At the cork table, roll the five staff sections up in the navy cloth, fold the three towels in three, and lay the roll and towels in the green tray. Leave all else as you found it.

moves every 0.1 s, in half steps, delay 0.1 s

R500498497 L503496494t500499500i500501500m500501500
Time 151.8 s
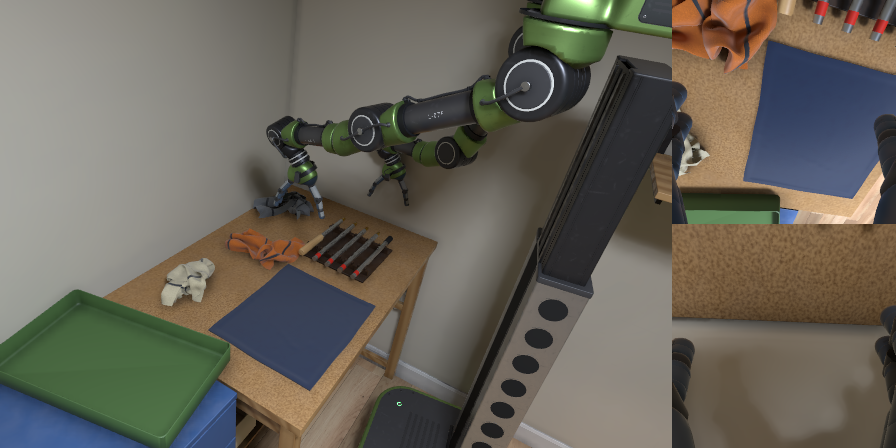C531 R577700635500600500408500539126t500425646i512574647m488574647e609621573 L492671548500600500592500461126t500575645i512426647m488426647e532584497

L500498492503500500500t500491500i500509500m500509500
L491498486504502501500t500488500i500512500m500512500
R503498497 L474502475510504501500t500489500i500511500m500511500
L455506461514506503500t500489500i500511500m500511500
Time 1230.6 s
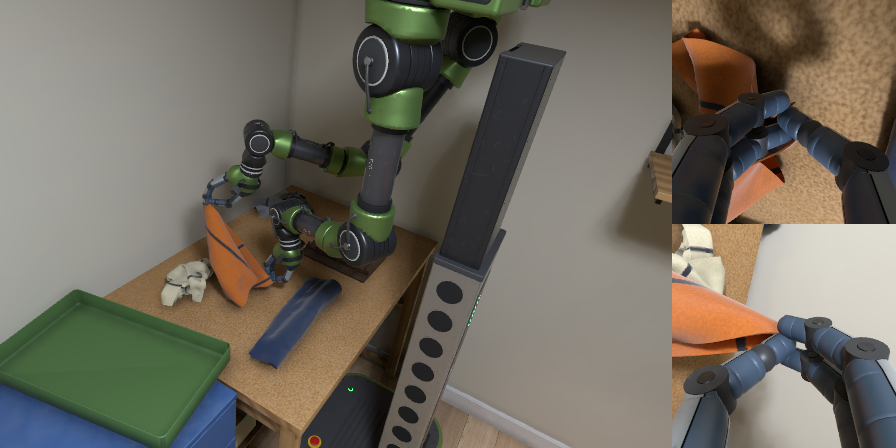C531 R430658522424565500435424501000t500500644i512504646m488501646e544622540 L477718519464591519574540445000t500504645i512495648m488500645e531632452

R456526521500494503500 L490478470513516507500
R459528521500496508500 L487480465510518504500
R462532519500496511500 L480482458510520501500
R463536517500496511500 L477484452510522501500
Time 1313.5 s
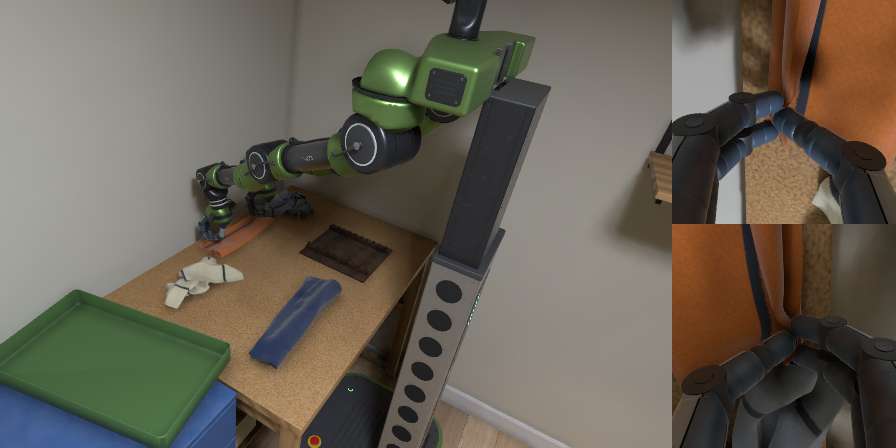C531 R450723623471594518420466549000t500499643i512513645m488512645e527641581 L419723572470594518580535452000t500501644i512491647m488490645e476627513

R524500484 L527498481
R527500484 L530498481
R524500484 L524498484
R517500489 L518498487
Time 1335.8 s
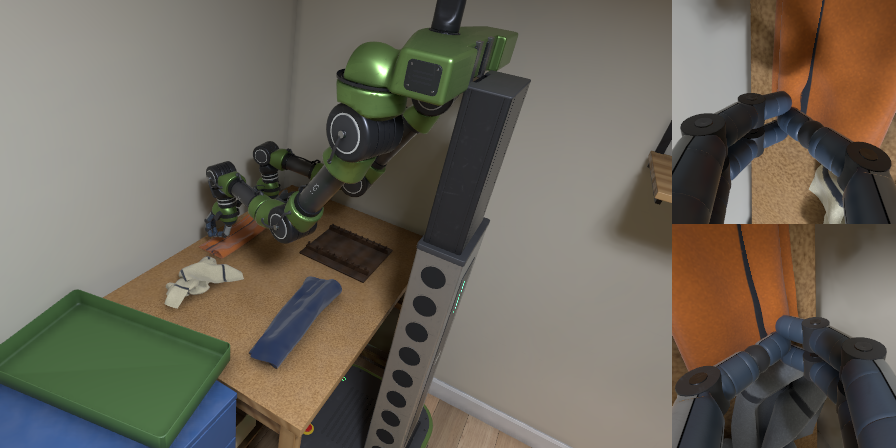C531 R451718622463590523423456546000t500496643i512503646m488503647e538657581 L422718571462590523576544453000t500504644i512496646m488497646e489656503

hold
Lm500500499
R501500499
hold
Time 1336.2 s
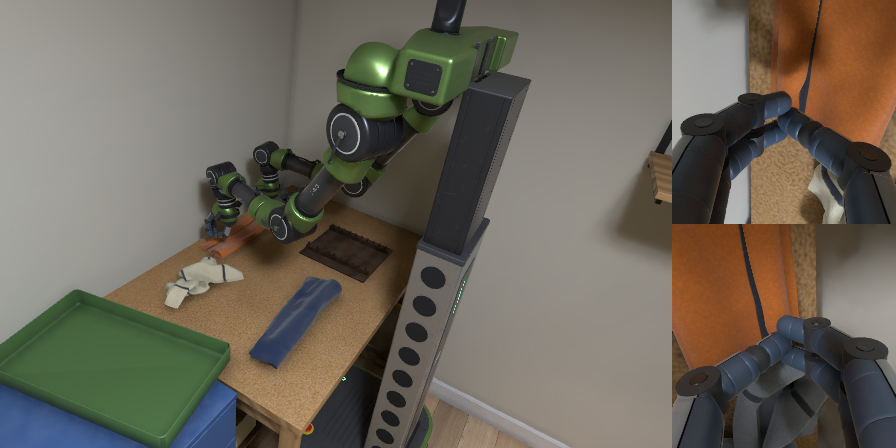C531 R452718622463590523423456546000t500496643i512504646m488504646e538657581 L422718570462590523576544453000t500504644i512496646m488497646e489656503

Rt500499501
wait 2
R501496499 Lt500500499
Re496506501 L501496499e497506503
Re496518501 Le497518503
Re496528501 Le497528503
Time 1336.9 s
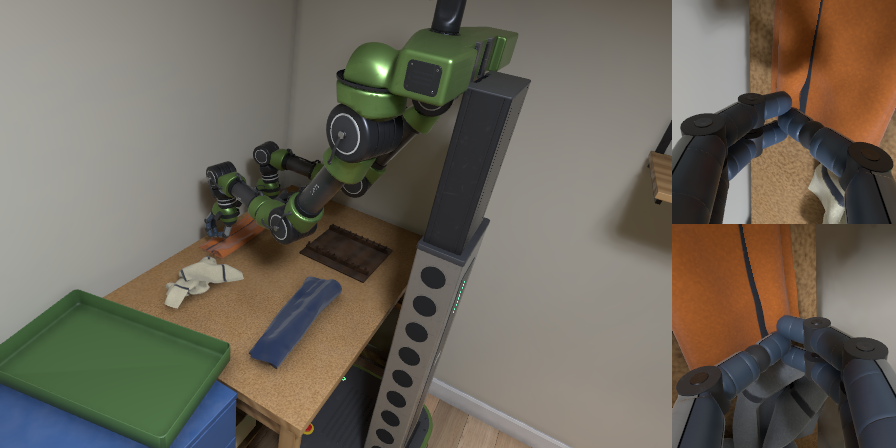C531 R452718622463590523423456546000t500496644i512504646m488504646e538659581 L422718571462590523576544453000t500505643i512497646m488497645e489657503

R501498499e496532501 L501498499e497532503
Re496530501 L501500499e497530503
R501500499 Lm500500501e497524503
Rt500499500
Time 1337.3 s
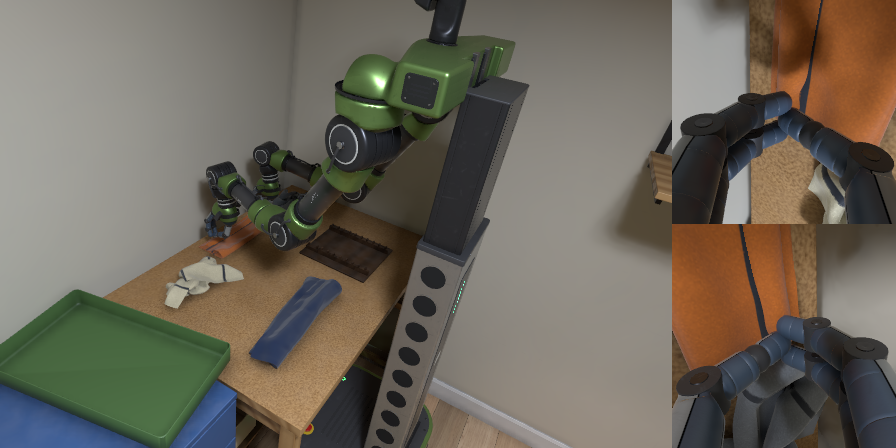C531 R451718622463590523423456546000t500496644i512504646m488504646e538663581 L422718571462590523576544453000t500505643i512497646m488497645e489662503

R501498499 Lt500499500
hold
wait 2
R501500499499500499500t500498500i500502500m500501500 L501500501499500499500t500501500i500499500m500498500
R499502499499500496500t500492501i500507501m500507501 L501502501497500494500t500507501i500494501m500493501
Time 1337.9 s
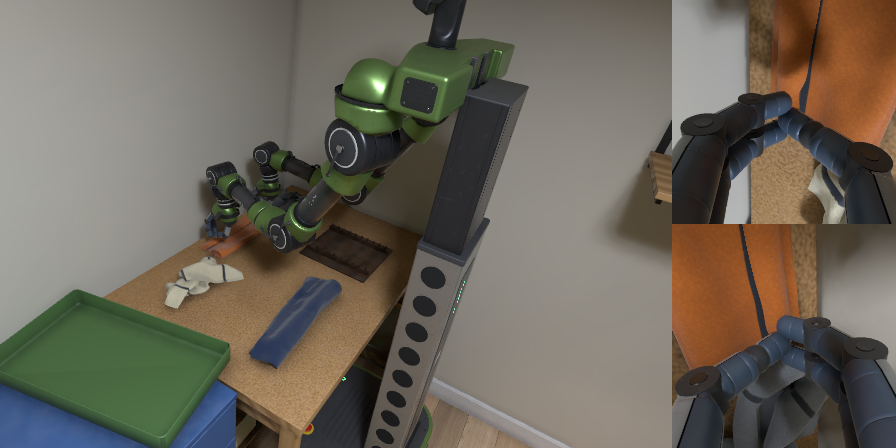C531 R452718622463590523423456547000t500496643i512504646m488504646e537665581 L422718571462590523576544453000t500505644i512497646m488497646e489664503

R497508500496500493500t500486502i500513501m500513501 L501508507496500490500t500513501i500487501m500487501
R496512499494500492500t500486502i500513501m500513501 L501514510491500486500t500513502i500487501m500487501
R494518500491500489500 L500520511490500482500t500509501m500491500
R496522499490500487500t500497500i500504500m500504500 L500524511487500479500t500504500
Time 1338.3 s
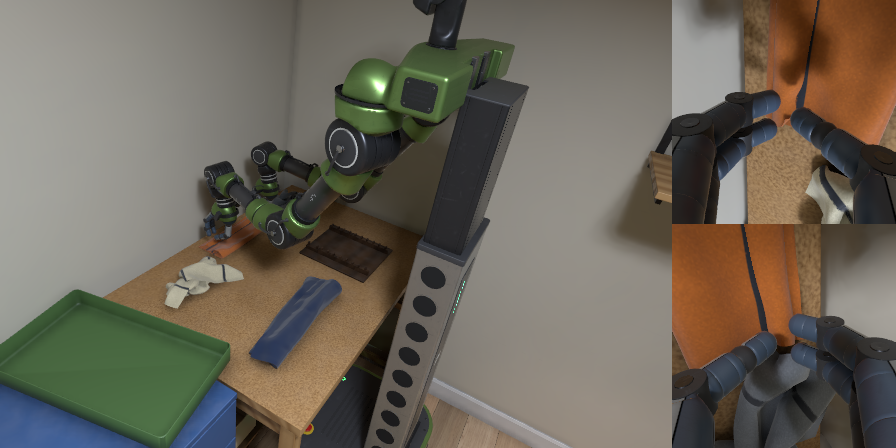C531 R451720622466592521422460547013t500484645i512514647m488514647e535663582 L422719572466592520579539452012t500516645i512487647m488486647e487661506

R494524500489500483500 L500526508486500477500t500501500m500499500
R497526500487500479500 L500526506486500477500
R497526500484500473500 L499526501487500479500
R500524500484500470500 L500524497490500482500t500499500i500501499
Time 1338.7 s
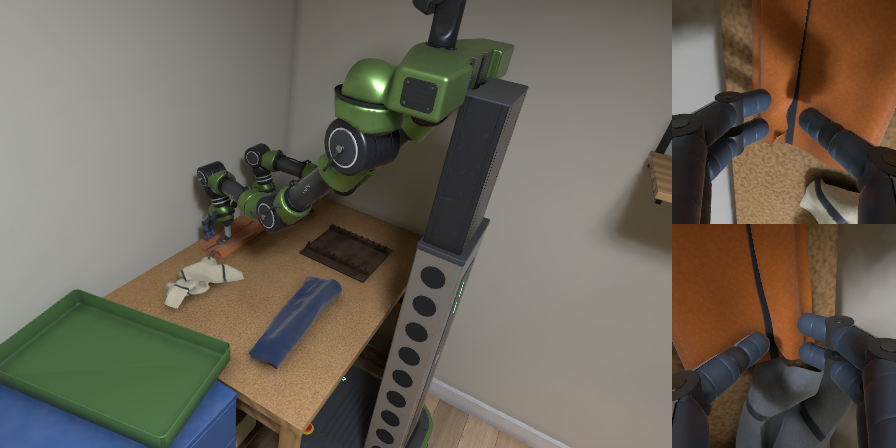C531 R450724622475596515418471550020t500481645i512518647m488518647e528658586 L422724573479597513583525449020t500519645i512482647m488482647e479653513

R500518500487500476500t500501501i500499500m500499500 L500518497493498487500
R501510499491500486500t500501500 L503512497497498492500
R503504497t500504499i500496499m500495499 L503504497499500496500
Rt500507497i500493498m500493498
